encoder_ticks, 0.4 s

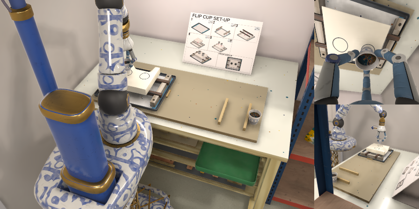R joints -17 24 6 107 -3 49 -49, 465 162 157, -1 1 -100, 29 96 0, 43, tips 0 -29 146, 26 15 146, -26 15 147. Torso joints 540. Base. Camera -614 -458 995, 68 29 -67, 36 -93 -4
1858,2319,2116,3269,2019,2607,1487,43,0,-29,146,26,15,146,-26,15,147,540,0,0,2048

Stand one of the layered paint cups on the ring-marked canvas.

1851,2338,2117,3257,2019,2597,1499,28,0,-27,146,23,13,145,-22,13,146,540,0,0,2048
